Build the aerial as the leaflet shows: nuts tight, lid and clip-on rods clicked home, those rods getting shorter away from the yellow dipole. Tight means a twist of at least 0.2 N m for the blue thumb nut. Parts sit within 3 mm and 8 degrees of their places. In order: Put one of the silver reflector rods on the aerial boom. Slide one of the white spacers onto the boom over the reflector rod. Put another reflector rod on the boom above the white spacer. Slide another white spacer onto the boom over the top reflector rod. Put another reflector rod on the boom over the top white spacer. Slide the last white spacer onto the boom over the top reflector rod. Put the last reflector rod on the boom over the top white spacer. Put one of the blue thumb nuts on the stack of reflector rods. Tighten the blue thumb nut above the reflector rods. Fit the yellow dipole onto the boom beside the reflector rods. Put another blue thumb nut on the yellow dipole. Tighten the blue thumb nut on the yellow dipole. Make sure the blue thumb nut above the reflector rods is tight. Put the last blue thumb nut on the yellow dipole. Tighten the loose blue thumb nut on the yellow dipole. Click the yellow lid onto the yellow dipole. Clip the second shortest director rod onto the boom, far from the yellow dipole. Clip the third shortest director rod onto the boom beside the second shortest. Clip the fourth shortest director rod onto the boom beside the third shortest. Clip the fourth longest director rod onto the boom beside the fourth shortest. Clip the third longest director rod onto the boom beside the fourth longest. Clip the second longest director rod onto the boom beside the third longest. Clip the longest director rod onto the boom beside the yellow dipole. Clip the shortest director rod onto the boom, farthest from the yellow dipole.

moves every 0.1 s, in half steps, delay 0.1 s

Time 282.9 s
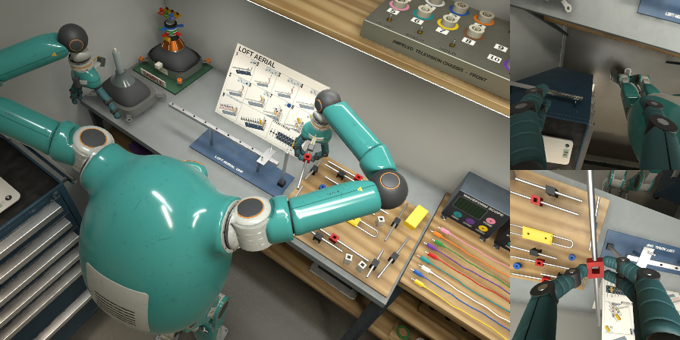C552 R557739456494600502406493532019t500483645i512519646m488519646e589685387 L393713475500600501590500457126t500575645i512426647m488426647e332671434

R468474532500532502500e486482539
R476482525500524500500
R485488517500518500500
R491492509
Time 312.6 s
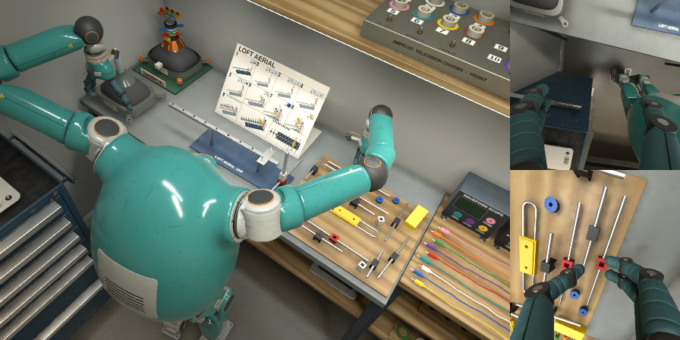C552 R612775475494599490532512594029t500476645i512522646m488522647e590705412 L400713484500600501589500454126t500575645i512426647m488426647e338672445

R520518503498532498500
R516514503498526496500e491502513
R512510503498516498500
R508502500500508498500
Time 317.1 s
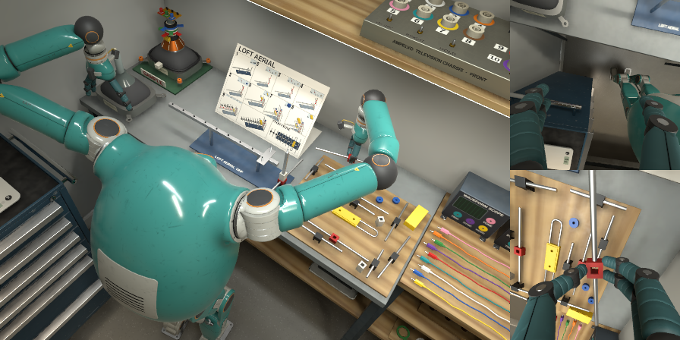C552 R600756474496599489523511597019t500481645i512518646m488517647e592695406 L400713484500600501589500454126t500575645i512426647m488426647e338672445

R446428491500464500500e499462488
R446434491500464502500e496464492
R446446491500464502500
R446462491502462502500
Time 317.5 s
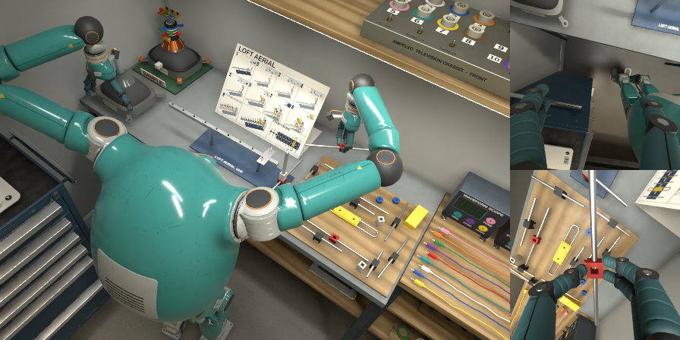C552 R588741471499599489496511599019t500481645i512518646m488517647e592687403 L400713484500600501589500454126t500575645i512426647m488426647e338672445

R446480491502462502500
R446488491502464500500
R446492491502464500500
R446494491500464500500
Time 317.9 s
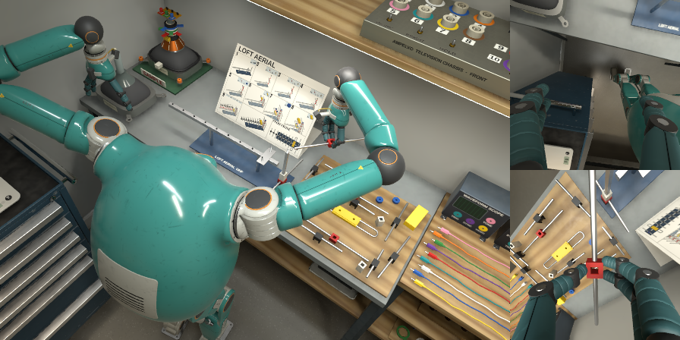C552 R577736469502600491468509594019t500481645i512518646m488517647e591684402 L400713484500600501589500454126t500575645i512426647m488426647e338672445

R446494491500464502500
R446494491502464502500
R446494491502464500500
R446494491502462500500e493490510
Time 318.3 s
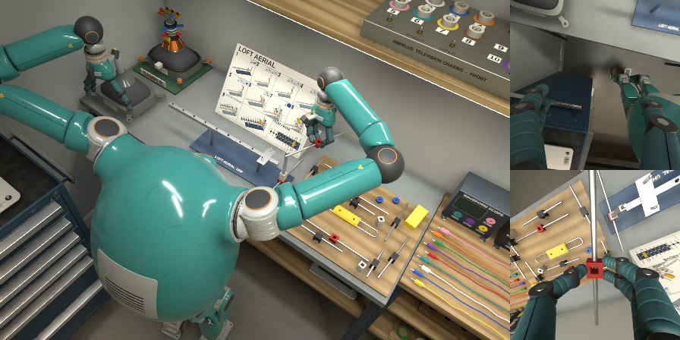C552 R565734467504600493443508582019t500481645i512518646m488517647e591684403 L400713484500600501589500454126t500575645i512426647m488426647e338672445

R446494491502464500500
R450494491502466500500
R456496491500470502500
R466496494500476502500
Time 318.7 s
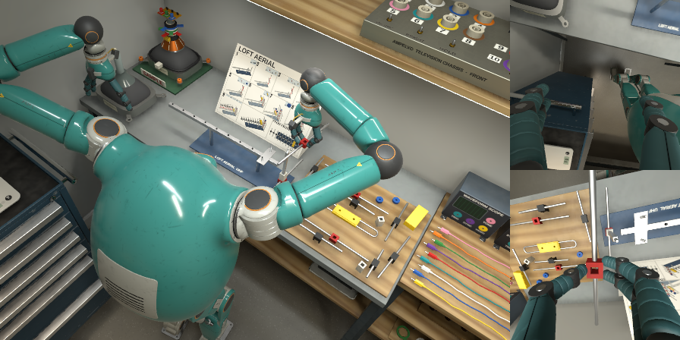C552 R554733465506600496423508564019t500481645i512518646m488517647e590682405 L400713484500600501589500454126t500575645i512426647m488426647e338672445

R476496497500484500500
R488498497500492500500
hold
R500500500
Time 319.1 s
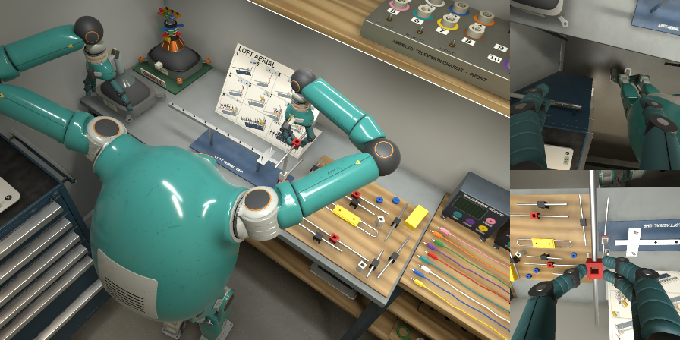C552 R548732464506600497416507553019t500481645i512518646m488517647e589682407 L400713484500600501589500454126t500575645i512426647m488426647e338672445

hold
R498502502
R486508503
R474518504
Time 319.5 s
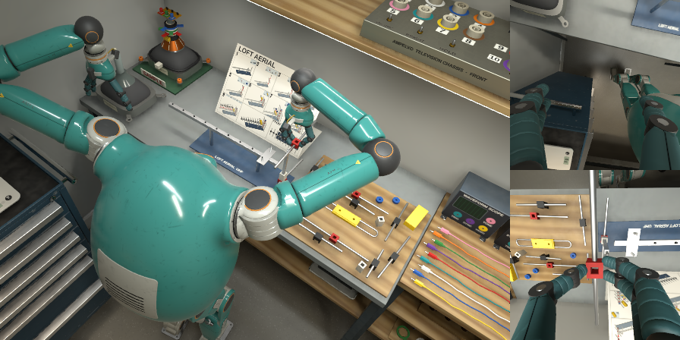C552 R548733465506600497416507553019t500481645i512518646m488517647e589682407 L400713484500600501589500454126t500575645i512426647m488426647e338672445

R474524506502500500500
R480526505
R490526501
R496526502
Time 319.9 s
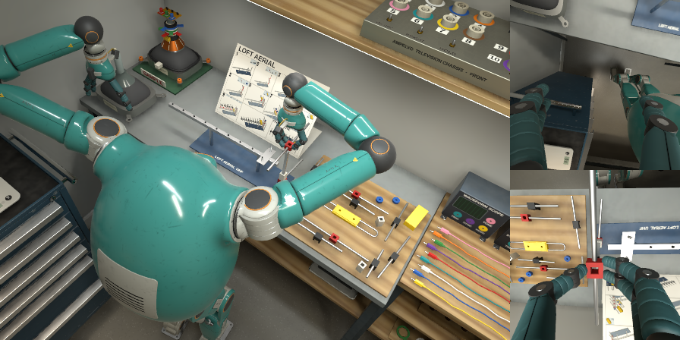C552 R543738466506600497416507553019t500481645i512518646m488517647e588684411 L400713484500600501589500454126t500575645i512426647m488426647e338672445

R500524500
R500522500
R500520500
R500516500
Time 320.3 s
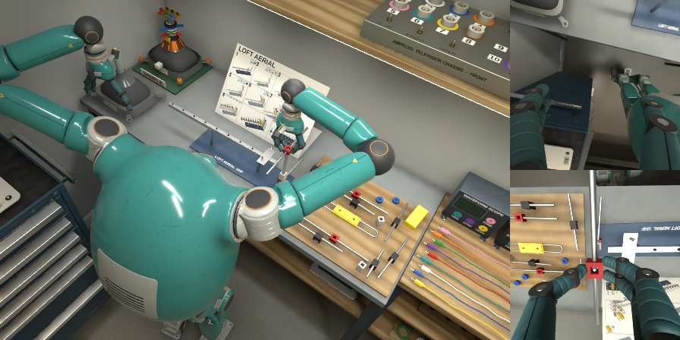C552 R542743466506600497416507554019t500481645i512518646m488517647e588687411 L400713484500600501589500454126t500575645i512426647m488426647e338672445

R500510500
hold
hold
hold
R500516500t500519492i500484493m500483494
